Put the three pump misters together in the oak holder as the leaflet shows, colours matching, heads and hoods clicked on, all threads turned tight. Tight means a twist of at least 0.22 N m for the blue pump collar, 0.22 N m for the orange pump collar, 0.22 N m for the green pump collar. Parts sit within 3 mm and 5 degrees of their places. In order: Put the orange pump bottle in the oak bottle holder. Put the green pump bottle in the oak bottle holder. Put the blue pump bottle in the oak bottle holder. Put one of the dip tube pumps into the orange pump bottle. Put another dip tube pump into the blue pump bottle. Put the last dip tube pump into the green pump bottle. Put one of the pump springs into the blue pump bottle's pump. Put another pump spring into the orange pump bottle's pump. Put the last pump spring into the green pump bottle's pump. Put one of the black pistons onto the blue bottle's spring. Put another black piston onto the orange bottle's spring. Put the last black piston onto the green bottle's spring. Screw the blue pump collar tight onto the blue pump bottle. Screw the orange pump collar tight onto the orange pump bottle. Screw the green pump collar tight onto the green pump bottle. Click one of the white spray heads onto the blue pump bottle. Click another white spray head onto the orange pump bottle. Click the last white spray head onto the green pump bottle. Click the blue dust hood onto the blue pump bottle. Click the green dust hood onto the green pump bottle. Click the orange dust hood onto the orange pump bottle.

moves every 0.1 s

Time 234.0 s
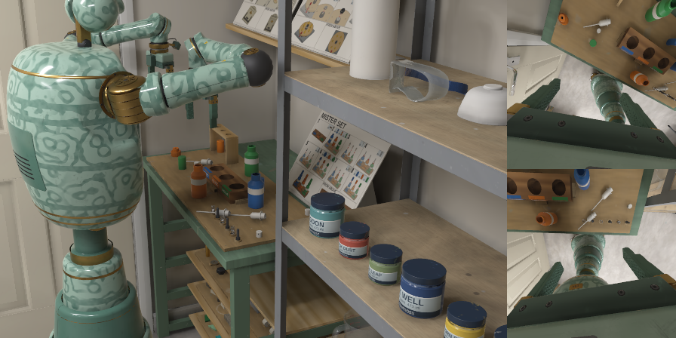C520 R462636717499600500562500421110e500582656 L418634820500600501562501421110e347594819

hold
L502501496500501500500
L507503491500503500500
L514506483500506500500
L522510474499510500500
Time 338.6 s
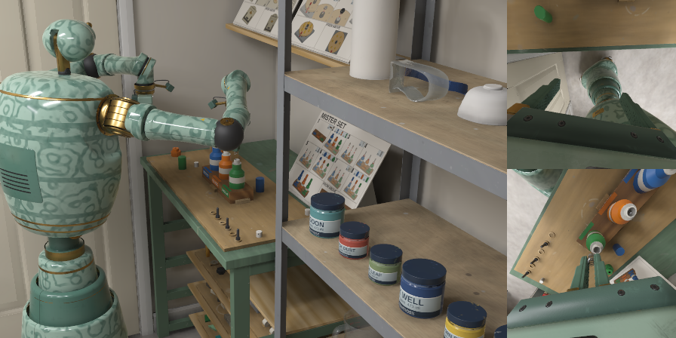C520 R486671760500600500525500597011e481636690 L409662787500600500514500401110e355617834

R500504510
R500504503
hold
hold
R499500500
R500501501
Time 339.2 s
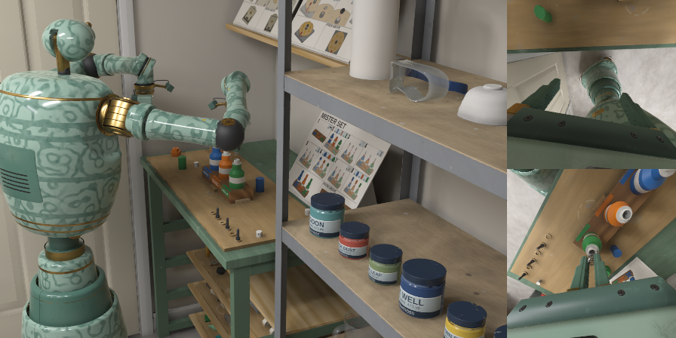C520 R486673762500600500525500597011e481637693 L409662787500600500514500401110e354617834

R501501501
R501502501
R500503500
R500504500
R500504500
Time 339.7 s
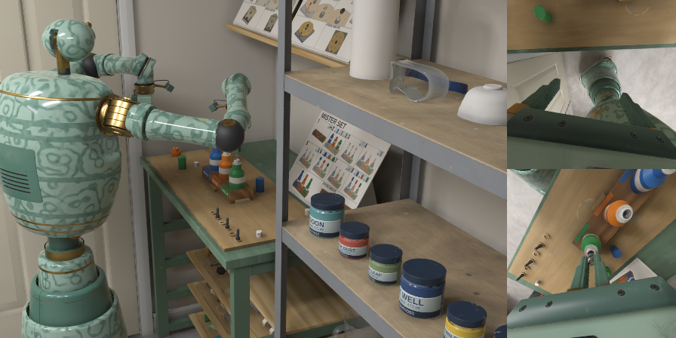C520 R487675762500600500525500597011e481637693 L409662787500600500514500401110e354617834

R499504500
R499504500
R499503499
R500502499
R500501500
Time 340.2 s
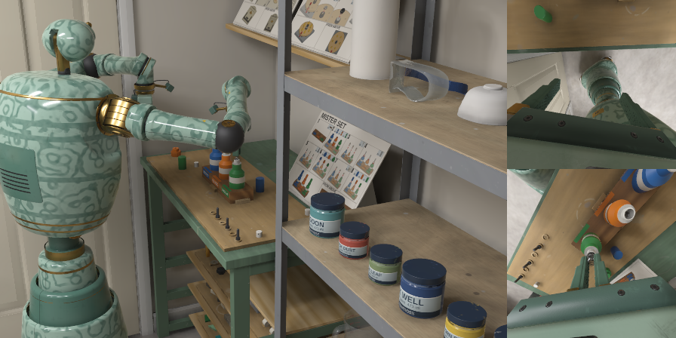C520 R487677762500600500525500597011e481638692 L409662787500600500514500401110e354617834

R499501500
R499503500
R500504500
R500504500
R499504499
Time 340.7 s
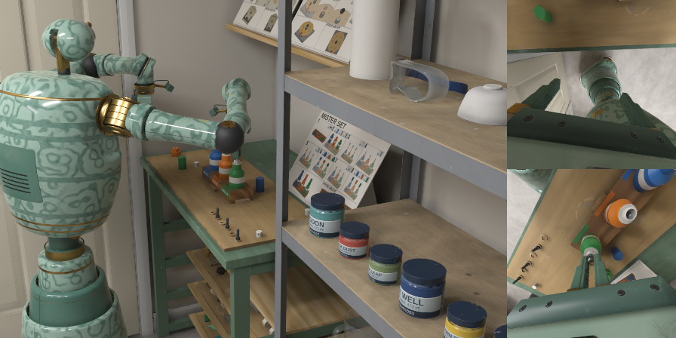C520 R487679762500600500525500597011e481639692 L409662787500600500514500401110e354617834

R499504499
R500504500
hold
hold
hold
R499500499500501500511
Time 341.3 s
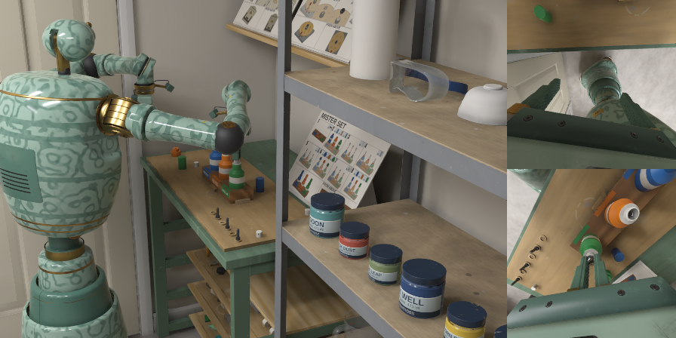C520 R487680762500600500525500597011e481639692 L409662787500600500514500401110e354617834

hold
hold
R500499500
hold
hold
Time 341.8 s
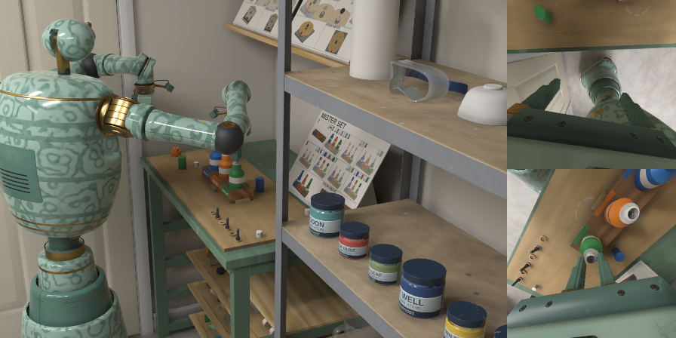C520 R487680762500600500526500597022e481639692 L409662787500600500514500401110e354617834

hold
hold
R499493500
R499486498500499500503
R496481489
R493480479
